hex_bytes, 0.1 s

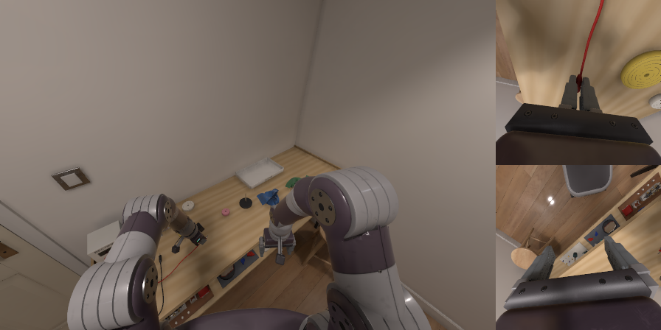R 104 638 304, 0 100 0, -100 0 -7, 94. L -227 791 430, 18 96 20, -71 -1 70, 12. Base. Camera 859, 0 60 80, 100 0 0

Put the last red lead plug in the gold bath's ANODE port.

8008008008008008000008178CD7EA79C801690FFF800800800
